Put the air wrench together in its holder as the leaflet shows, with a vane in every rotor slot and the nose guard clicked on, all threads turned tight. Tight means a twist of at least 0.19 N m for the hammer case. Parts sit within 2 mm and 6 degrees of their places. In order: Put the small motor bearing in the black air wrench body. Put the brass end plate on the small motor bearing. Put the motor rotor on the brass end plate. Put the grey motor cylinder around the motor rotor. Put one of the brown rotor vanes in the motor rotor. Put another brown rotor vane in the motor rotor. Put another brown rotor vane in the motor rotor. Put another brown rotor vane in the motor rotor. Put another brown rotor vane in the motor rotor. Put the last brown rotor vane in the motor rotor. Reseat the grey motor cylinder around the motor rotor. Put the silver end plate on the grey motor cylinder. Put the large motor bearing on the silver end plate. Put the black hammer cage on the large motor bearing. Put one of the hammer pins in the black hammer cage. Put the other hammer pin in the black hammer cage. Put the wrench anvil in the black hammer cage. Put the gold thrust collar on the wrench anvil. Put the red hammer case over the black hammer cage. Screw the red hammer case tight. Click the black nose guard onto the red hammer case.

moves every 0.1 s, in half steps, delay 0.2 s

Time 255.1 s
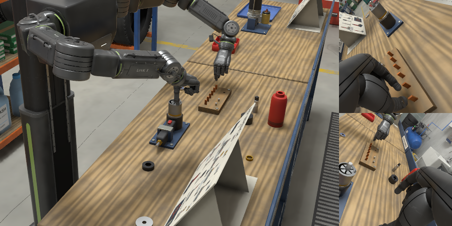C530 R514680595507599516566484574038t512504605i512573605m505537562r492534555l482533550e439621528 L553712706500600500535500594004t513473604i513449605m505463562r491467555l482467550e500636744

L496542497
L496526497500500498500
L496512499
hold
hold
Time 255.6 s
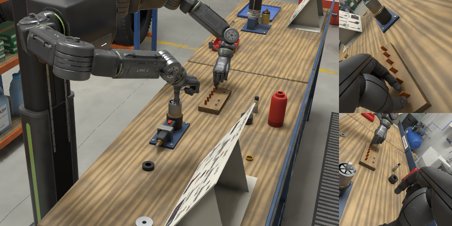C530 R514680595507599516566484574038t512504605i512573605m505537562r492534555l482533550e439621528 L553721706500600500535500594004t513473604i513449605m505463562r491467555l482467550e503637741

hold
Lt500498500i500503500
Lt500496500i500505500
L498498500
Lt500496500i501506500
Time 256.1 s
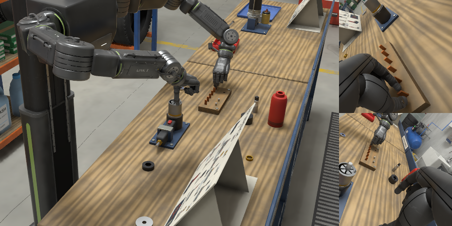C530 R514680595507599516566484574038t512504605i512573605m505537562r492534555l482533550e439621528 L553721706500600500535500594003t513472604i513450606m505463562r491467555l482467550e503637741

Lt500496500i501505499
Lt500496500i501505499
Lt500499499
Lt500495498i501507498m500500498r500499499l501500499
L496494499m500500497r500500497l501500498
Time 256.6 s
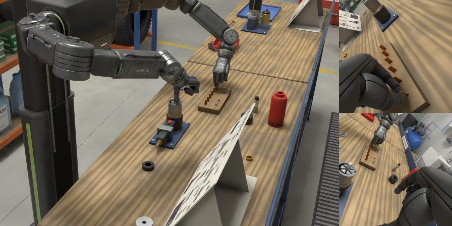C530 R514680595507599516566484574038t512504605i512573605m505537562r492534555l482533550e439621528 L553721706500600500535500594000t513468605i514455606m505463562r491467555l482467550e503638741

L496472499t501494498
L491448492500502500500m500500497l500500498
L474436463500506500500r500500498l500500498
L453438433498512502500m500500497
L439446408497516504500
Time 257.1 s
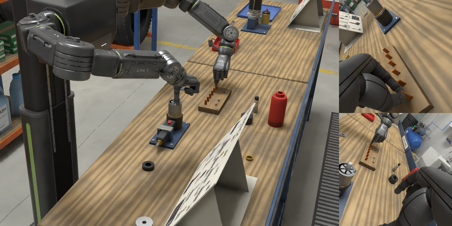C530 R514680595507599516566484574038t512504605i512573605m505537562r492534555l482533550e439621528 L553716705500600500536500593000t513468604i514456606m505463559r492467553l482467548e502636742

L431452396497518504500r500499498l500499499
L430456394497518504500
L428456392495518503500
L428456392495518503500
L428456392495518503500
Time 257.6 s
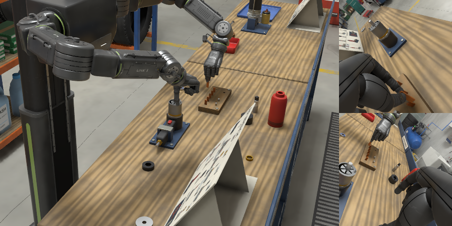C530 R514680595507599516566484574038t512504605i512573605m505537562r492534555l482533550e439621528 L541706686499600499546501589000t513468604i514456606m505463556r492466550l482466546e499634745

L428456392495518505500e531496475
L428456392495518505500e539492466
L426456391495518503500
L426456391495518503500
L426458393495518503500
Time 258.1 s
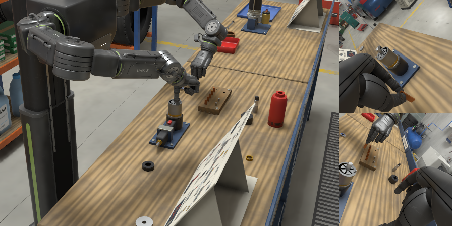C530 R514680595507599516566484574038t512504605i512573605m505537562r492534555l482533550e439621528 L526697664497600497557504582000t513468604i514456606m505463556r492466550l482466546e503633742

L428458392495518503500
L428460392495518503500e558488425
L431468396495518503500
L445500421495514503500
L464530451
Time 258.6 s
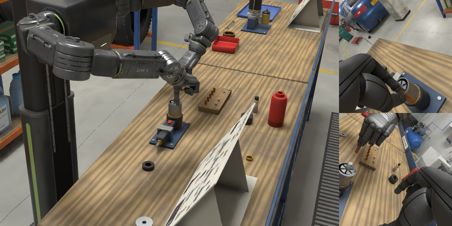C530 R514680595507599516566484574038t512504605i512573605m505537562r492534555l482533550e439621528 L510688639494600495568507573000t513468604i514456606m505463556r492466550l482466546e515631727

L482536478498504502500
hold
L496508499
hold
hold
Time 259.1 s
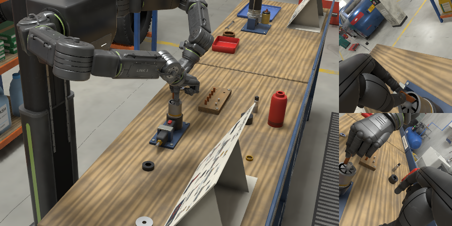C530 R514680595507599516566484574038t512504605i512573605m505537562r492534555l482533550e439621528 L506692633493600494571509570000t513468604i514456606m505463556r492466550l482466546e518632721

hold
hold
hold
L500500502
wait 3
L496500499500504502500
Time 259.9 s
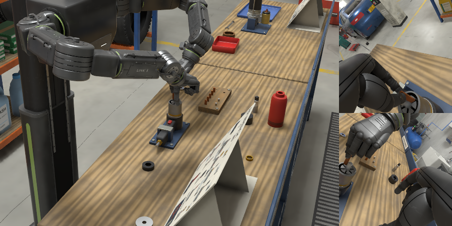C530 R514680595507599516566484574038t512504605i512573605m505537562r492534555l482533550e439621528 L506693633493600494571509570000t513468604i514456606m505463556r492466550l482466546e518633721

L496502497498508502500
L496504497498508502500
hold
L498504500
L498504502
L498506502
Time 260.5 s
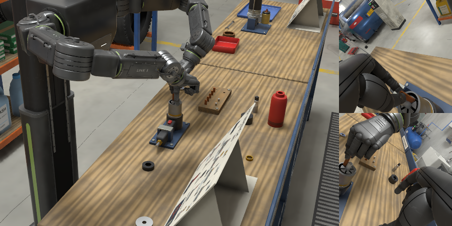C530 R514680595507599516566484574038t512504605i512573605m505537562r492534555l482533550e439621528 L506693633492599493573511567000t513468604i514456606m505463556r492466550l482466546e519634720

L498506502
L498504500
hold
hold
hold
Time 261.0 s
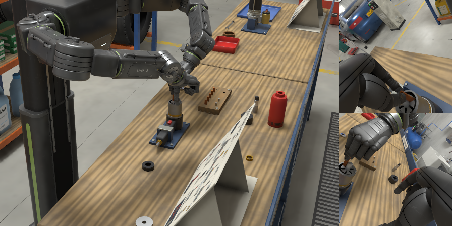C530 R514680595507599516566484574038t512504605i512573605m505537562r492534555l482533550e439621528 L506694633492599493573511567000t513468604i514456606m505463556r492466550l482466546e519634720

L496506501499498496500
L493512503495496493500
L493520503493496493500
L493526503493498493500
L496526501
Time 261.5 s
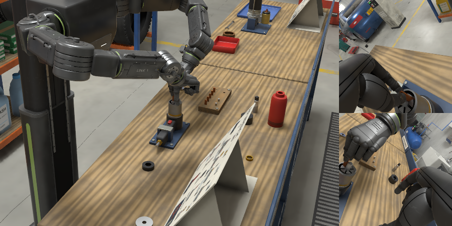C530 R514680595507599516566484574038t512504605i512573605m505537562r492534555l482533550e439621528 L506696633495599491573510568000t513468604i514456606m505463556r492466550l482466546e518635721

L498522500
hold
L498506500
hold
hold
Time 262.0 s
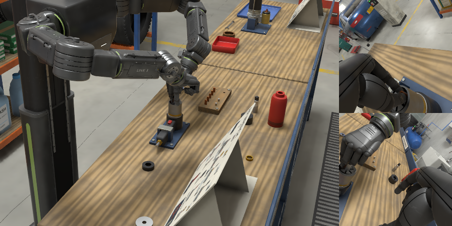C530 R514680595507599516566484574038t512504605i512573605m505537562r492534555l482533550e439621528 L506700633497599489573510568000t513468604i514456606m505463556r492466550l482466546e518636722

Lt501498499i501503499
Lt501500500i500501500
Lt500501500i500499500
L498494500t500502500i499499500
L498472500t500503500i500498500e499486504
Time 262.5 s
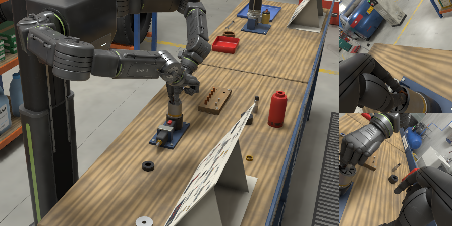C530 R514680595507599516566484574038t512504605i512573605m505537562r492534555l482533550e439621528 L506701633497599489573510568000t513468604i514455606m505463556r492466550l482466546e518636722

L501448506t500503500i499496500e496474511
L519444532500494500500t500505500i499490499m500500502r500500502l500500501
L538460562502488500500i499488498m500500504r500500504
L556490587504484501500t500502501i499493499m500500505l500500501
L566516599506480501500t500499500i500498500m500500502r500500503l500500501
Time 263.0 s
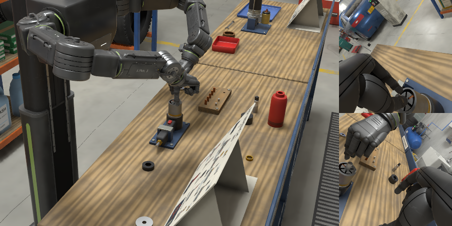C530 R514680595507599516566484574038t512504605i512573605m505537562r492534555l482533550e439621528 L508694636497599489572510569003t513473604i513452606m505463557r492466551l482466546e517633724

L569534604508480501500t500499500m500500502l500500501
L571538604508480499500i500502500l500500501
L568540606508480499500r500500501l500500501
L568540606506478499500l500500501
L568540606506478499500l501501502
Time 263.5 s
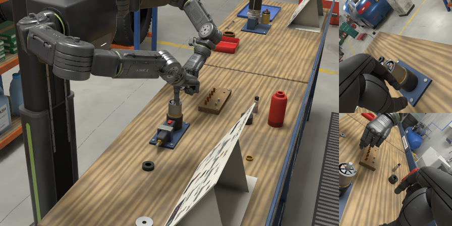C530 R514680595507599516566484574038t512504605i512573605m505537562r492534555l482533550e439621528 L522697656498600492561507579005t513473604i513448605m505464562r492466555l482466548e507634737

L568540606506480499500
L568540606509480497500
L568540606509480497500
L568540606509480497500
L567542601507480497500
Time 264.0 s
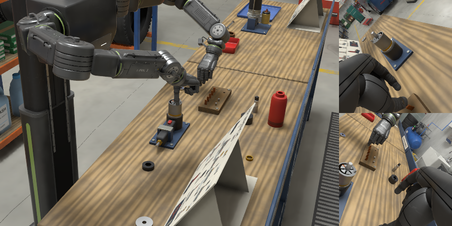C530 R514680595507599516566484574038t512504605i512573605m505537562r492534555l482533550e439621528 L537706678498600496549504587005t513473604i513448605m505464562r492466555l482467550e500634744

L557552589507482497500
L546560571505484497500e522510482
L528558546
L514546523
L503528507
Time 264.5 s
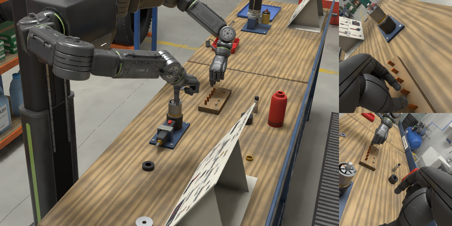C530 R514680595507599516566484574038t512504605i512573605m505537562r492534555l482533550e439621528 L550718698499600499536501593005t513473604i513448605m505464562r492466555l482467550e502636742

L498512502502500498500
hold
hold
hold
Lt500498500i500502500
L498498498t500496500i500504500
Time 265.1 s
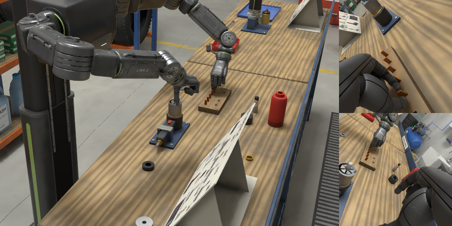C530 R514680595507599516566484574038t512504605i512573605m505537562r492534555l482533550e439621528 L550721699500600500536500593005t513473604i513448605m505464562r492466555l482467550e503637741

hold
L498498498t500496500i501504500
Lt500496500i501504500
Li501504500
Lt500496500i500505500
Lt500499499i500502499
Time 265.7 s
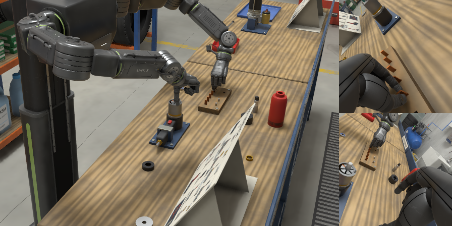C530 R514680595507599516566484574038t512504605i512573605m505537562r492534555l482533550e439621528 L551721699500600500536500593000t513468604i514453605m505464562r492466555l482467550e503637741

Lt501495498i501506497m500500499r500500499l500500499
Lm500500497r500500497l500500498
L496494499t501494498
L496470497m500500497l500500498
L492444488500502500500t500494499m500500497r500500498l500500498
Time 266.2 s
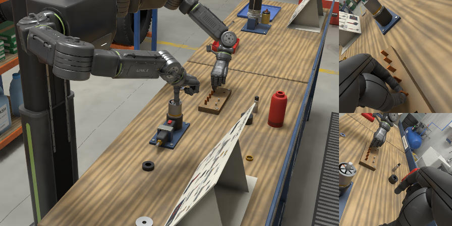C530 R514680595507599516566484574038t512504605i512573605m505537562r492534555l482533550e439621528 L551721699500600500536500593000t513467604i514455605m505463560r492466554l482467548e503637741

L476430461500508502500r500500498
L458430429498514502500
L444434407497518504500m500500499r500499498l500499499
L439438396495520503500
L436440393495520505500
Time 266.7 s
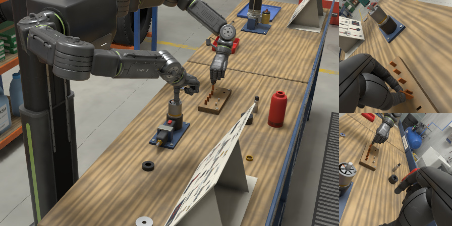C530 R514680595507599516566484574038t512504605i512573605m505537562r492534555l482533550e439621528 L548712694500600500539500592000t512466604i514455605m505463557r492466551l482467546e501635743

L436440391495520505500
L434440391495522505500
L435442389495522503500e536490468
L434442391495522503500e539486462
L434442391495520503500
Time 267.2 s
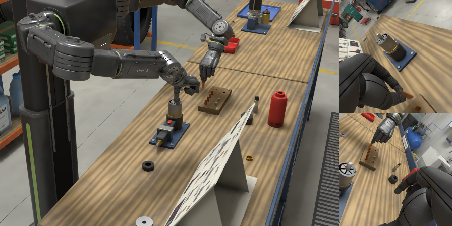C530 R514680595507599516566484574038t512504605i512573605m505537562r492534555l482533550e439621528 L535699672497600498552503585000t512466604i514455605m506463556r492465550l482466545e502633742

L434440391495520505500
L434440391495520505500
L434442391493522505500
Re500502500 L436450391493522503500e553484422
L439480398493520503500e549490417
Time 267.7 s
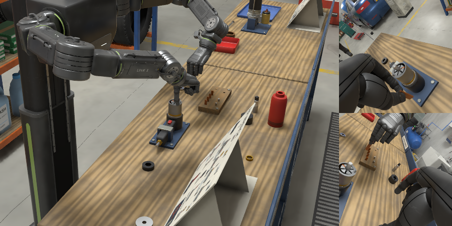C530 R514680595507599516566484574038t512504605i512573605m505537562r492534555l482533550e439621528 L522687649494600496564507577000t512466604i514455605m506463556r492465550l482466545e511631733

L447516411495516503500
L464552441
L481570470498506502500
L491558492498502500500
hold
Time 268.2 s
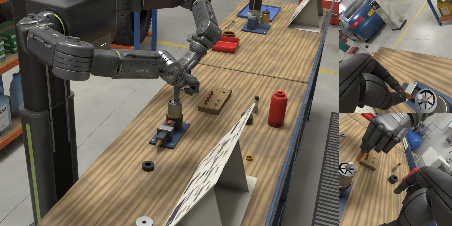C530 R514680595507599516566484574038t512504605i512573605m505537562r492534555l482533550e439621528 L511685629492599494574510567000t512466604i514455605m506463556r492465550l482466545e521630717

hold
hold
L498500500
hold
L498500500505498493500
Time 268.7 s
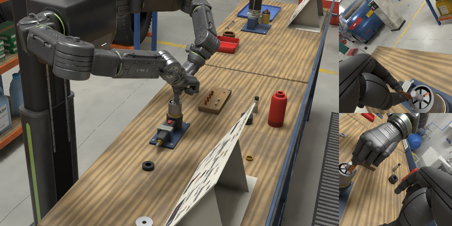C530 R514680595507599516566484574038t512504605i512573605m505537562r492534555l482533550e439621528 L510692628491599493574511566000t512466604i514455605m506463556r492465550l482466545e521634715

L496504501513494482500
L496504501516492477500
Lt502494498i501505499
hold
hold
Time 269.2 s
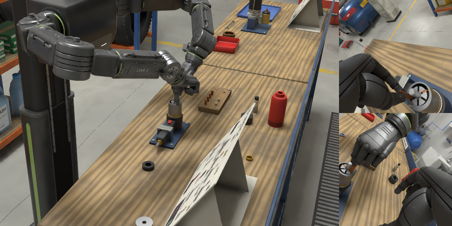C530 R514680595507599516566484574038t512504605i512573605m505537562r492534555l482533550e439621528 L510693628500600500573500569000t512466604i514455605m506463556r492465550l482466545e522632714

hold
L500498502497498508500
L501498504492496513500
L501498504492494513500
hold
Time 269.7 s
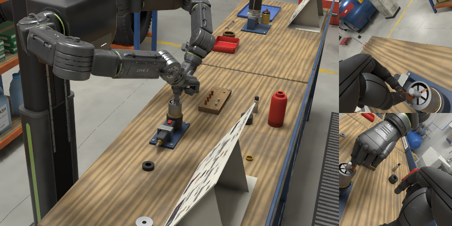C530 R514680595507599516566484574038t512504605i512573605m505537562r492534555l482533550e439621528 L510693628499600499571501570000t513466604i514454606m506463556r492465550l482466545e522631714

hold
hold
hold
hold
L496500499497504504500
L496502499497506508500
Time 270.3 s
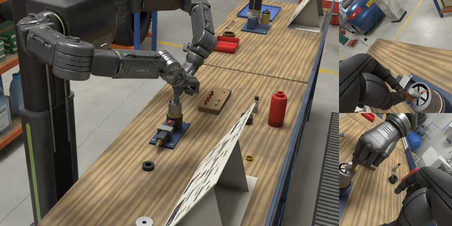C530 R514680595507599516566484574038t512504605i512573605m505537562r492534555l482533550e439621528 L510693629496600497570505571000t513466604i514454606m506463556r492465550l482466545e521632716

L496504499
L498506500e503498492
L498506500e503496492
L498506500
hold
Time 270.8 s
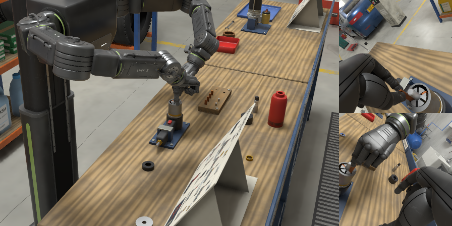C530 R514680595507599516566484574038t512504605i512573605m505537562r492534555l482533550e439621528 L510694628492600496572509569000t513466604i514454606m506463556r492465550l482466545e521633715

hold
hold
L498508502498506500500
L498514502498512500500
L498520502
L498520502
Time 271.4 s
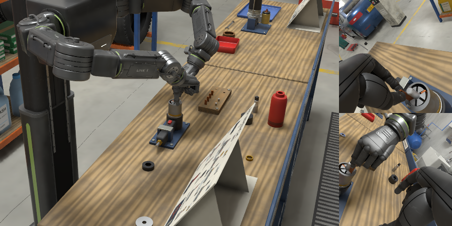C530 R514680595507599516566484574038t512504605i512573605m505537562r492534555l482533550e439621528 L510695629492600495573509568000t513466604i514454606m506463556r492465550l482466545e521634714

hold
L498506500
hold
hold
hold
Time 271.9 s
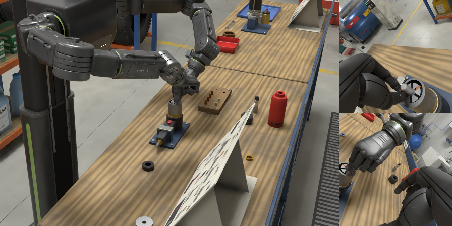C530 R514680595507599516566484574038t512504605i512573605m505537562r492534555l482533550e439621528 L510698629492600495575509565000t513466604i514454606m506463556r492465550l482466545e522635714

Lt500498499i500503499
Lt499500500i500501500
Lt500501500i500499500
L498494502t500502500i500498500
L500468502t500503500i500498500
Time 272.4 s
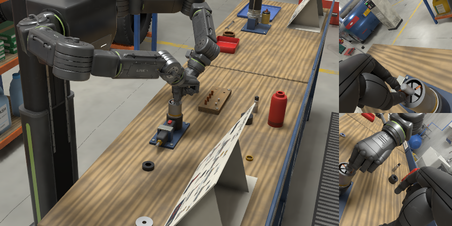C530 R514680595507599516566484574038t512504605i512573605m505537562r492534555l482533550e439621528 L510699629492600495575509565000t513466604i514453606m506463556r492465550l482466545e522635714

L503444509t500504500i500497500
L520446536502492498500t500505500i499496499m500500502r500500502l500500501
L538470572502484498500m500500504l500501503e468484567
L555504599504478499500t500503500m500500502e457494582
L561528611504476499500m500500502r500500502l501501502e454504577
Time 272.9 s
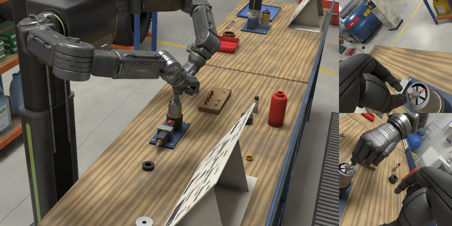C530 R514680595507599516566484574038t512504605i512573605m505537562r492534555l482533550e439621528 L511692630493600495575509566001t513470604i514450606m506463556r492465550l482466545e521633716

L565542613505476497500m500500502l501500502e453508571
L565546613505476497500m500500503r500500502e452510565
L565548613505474495500e456506555
L565548613505474495500r500500501l500500501
L565548613505474495500r500500501
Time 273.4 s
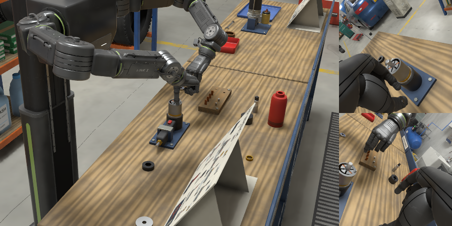C530 R514680595507599516566484574038t512504605i512573605m505537562r492534555l482533550e439621528 L524697652495600496563506578005t513473604i513448605m506464561r492465553l482467549e511633733

L565548615505476495500r500501501
L565548613505476495500
L563550611505476495500r500501501
L555556599505478497500
L546564583505482497500
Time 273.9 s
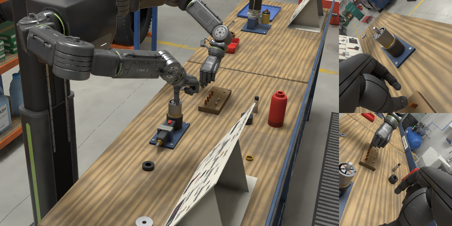C530 R514680595507599516566484574038t512504605i512573605m505537562r492534555l482533550e439621528 L539707676498600498547503588005t513473604i513448605m506463562r492466555l482467550e503634741

L529560554503488496500
L514552525
L503532507
hold
hold
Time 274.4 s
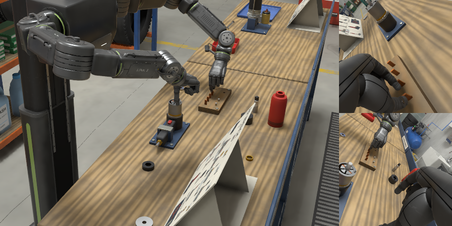C530 R514680595507599516566484574038t512504605i512573605m505537562r492534555l482533550e439621528 L548719692499600499536501593005t513473604i513448605m506463562r492466556l482467550e503637741

hold
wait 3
L496496497
hold
hold
hold
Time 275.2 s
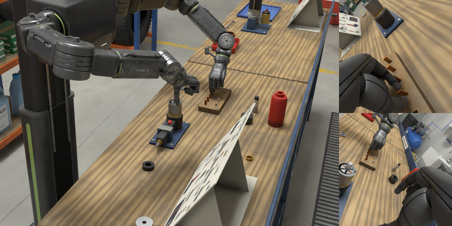C530 R514680595507599516566484574038t512504605i512573605m505537562r492534555l482533550e439621528 L548721692500600500536500593005t513473604i513448605m506463562r492466556l482467550e503638741

Lt500498500i500501500
Lt500496500i500504500
hold
Lt499496500i500504500
Lt499497500i500504500
Lt500497500i501504500
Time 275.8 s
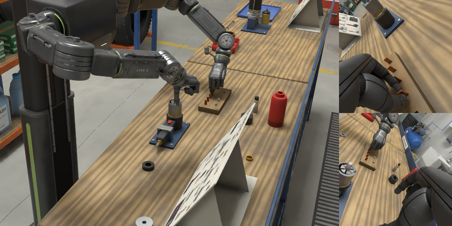C530 R514680595507599516566484574038t512504605i512573605m505537562r492534555l482533550e439621528 L548721692500600500536500593000t513469604i513451605m506463562r492466556l482467550e503638741

Lt500496500i500504500
Lt500499500i500502500
Lt501496498i501505498m500500499r500500499l500500499
Lt501495498i501506498m500500497r500500497l500500498
L496494497t501493498i501507498
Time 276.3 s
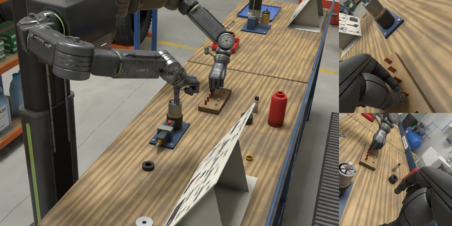C530 R514680595507599516566484574038t512504605i512573605m505537562r492534555l482533550e439621528 L548721692500600500536500593000t512467605i514454606m506463562r492466555l482467550e503638741

L495470495500498500500i501506498m500500497r500500497l500500498
L490444488500496500500m500500497l500500498
L473434459500488500500r500500498
L454436427498480500500m500500498r500499498l500499498
L438444402498474500500
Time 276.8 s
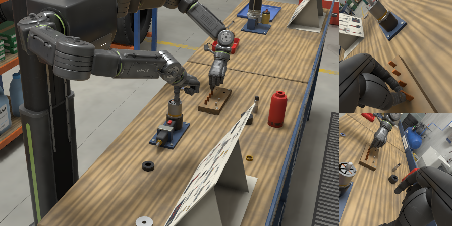C530 R514680595507599516566484574038t512504605i512573605m505537562r492534555l482533550e439621528 L547715690500600500534500594000t513466604i514455605m506463557r492467551l482467547e501636743

L432448390498470500500
L429450386496468501500
L429452386496468501500
L427452383494468501500
L427450383494468499500e528494481
